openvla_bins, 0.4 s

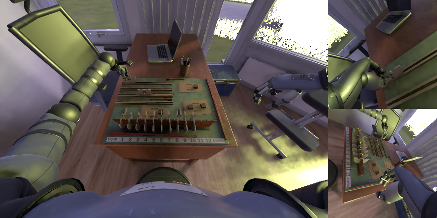R 369 -22 404, 0 58 82, -76 -54 37, 20, tips 15 29 125, 24 64 125, 6 64 125, -10 40 66, -21 39 60. L -263 -214 756, 0 58 82, -1 82 -58, 1, tips 15 -40 125, 24 -55 126, 6 -56 125, -10 -40 64, -21 -39 58. Base. Head 0 54. Camera 569, 0 -58 -82

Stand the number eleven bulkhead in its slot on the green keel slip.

128 128 128 128 128 128 53 128 128 128 128 128 128 128 128 128 128 128 128 128 128 128 130 99 84 128 129 129 0 128 129 127 128 128 128 128 129 128 128 128 125 128 128 126 128 128 128 128 128
